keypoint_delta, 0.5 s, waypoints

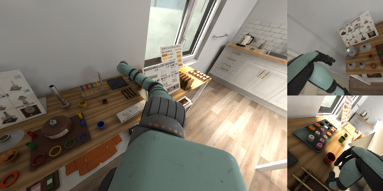R -52 506 698, -8 99 10, 79 0 62, 9, tips 15 24 90, 15 55 92, 5 37 62. L -397 99 -112, 0 100 0, 95 0 -30, 81, tips 13 10 103, 18 -89 104, 3 -90 105. Base. Head -73 42. Camera 618, 7 69 72, 100 -10 0

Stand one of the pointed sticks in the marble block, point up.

R501533500504500503496500497t500500500i500498500m500500500 L500500500
